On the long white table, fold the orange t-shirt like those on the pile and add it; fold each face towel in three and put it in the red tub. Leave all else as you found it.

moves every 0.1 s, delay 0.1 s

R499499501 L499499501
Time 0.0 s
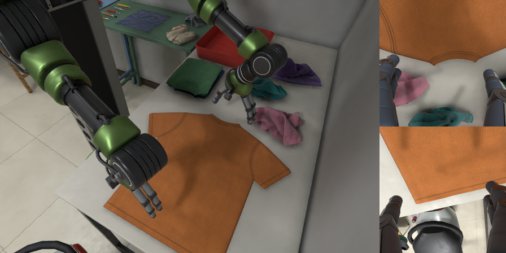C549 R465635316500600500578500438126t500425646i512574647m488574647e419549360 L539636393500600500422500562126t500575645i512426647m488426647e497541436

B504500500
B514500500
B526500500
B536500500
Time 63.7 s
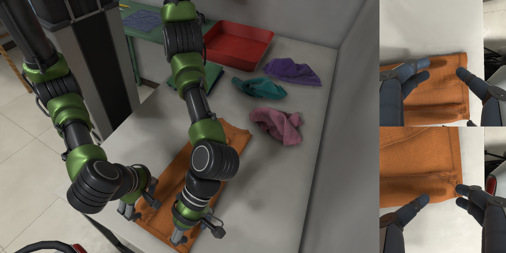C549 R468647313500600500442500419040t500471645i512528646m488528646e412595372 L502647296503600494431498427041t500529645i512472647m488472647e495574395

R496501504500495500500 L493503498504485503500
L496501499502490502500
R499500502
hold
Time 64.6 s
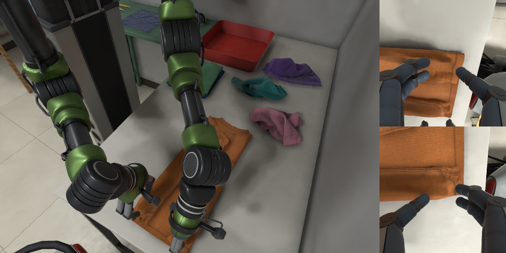C549 R467648314500600500447500415040t500471645i512528646m488528646e411595373 L500648295500600500448500415041t500529645i512472647m488472647e494572393

R499518500 L497517502
R499513500 L498513502
hold
hold
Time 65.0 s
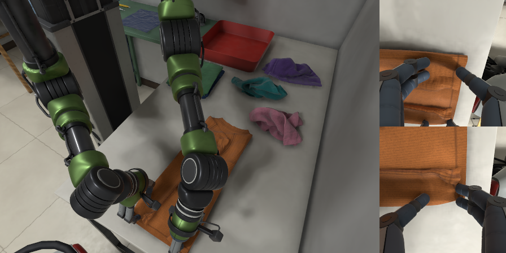C549 R466654314500600500448500415040t500471645i512528646m488528646e412595372 L499654295500600500448500415041t500529645i512472647m488472647e494570391

hold
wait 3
R501499501
hold
hold
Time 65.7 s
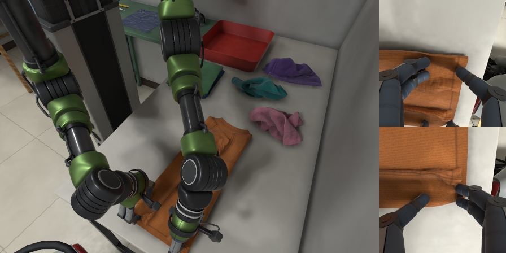C549 R466654314500600500448500415040t500471645i512528646m488528646e411595373 L499654295500600500448500415041t500529645i512472647m488472647e494570391

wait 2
R500500501 L500500502
R500501501 L500501502
R500502501 L500502502
R500503501 L500502501
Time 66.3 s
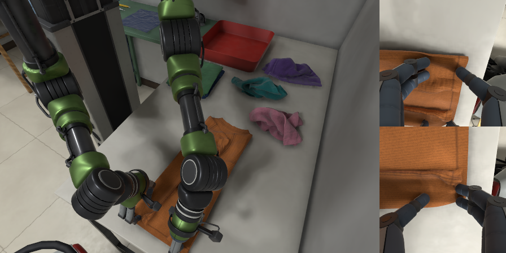C549 R467655314500600500448500415040t500471645i512528646m488528646e412595372 L499655295500600500448500415041t500529645i512472647m488472647e494570391

R500503501
R500503501 L500501501
R499502501
R499502502 L500501502
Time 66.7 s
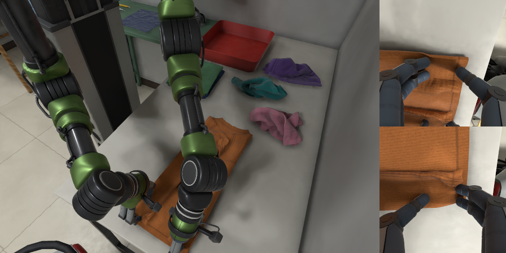C549 R467656314500600500448500415040t500471645i512528646m488528646e412595372 L499655295500600500448500415040t500529645i512472646m488472647e494569390

L500501502
R500501502t500500501
R500501502500500501500 L499501502
Rm500500501 L499501501
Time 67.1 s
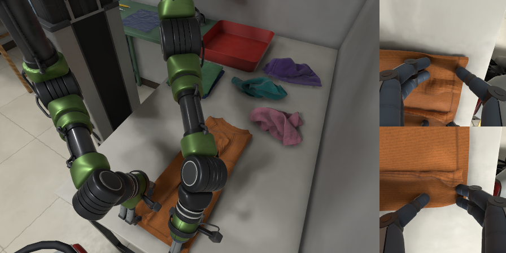C549 R467656314500600500448500415040t500471645i512528646m488528646e412595372 L499656295500600500448500415040t500529645i512473646m488472647e494569390

Ri500500501 Lt500500501i500499501
R499502501500500500500 L500501501
Ri500500501 Lt500500501i500498501
R499502501 L500501502
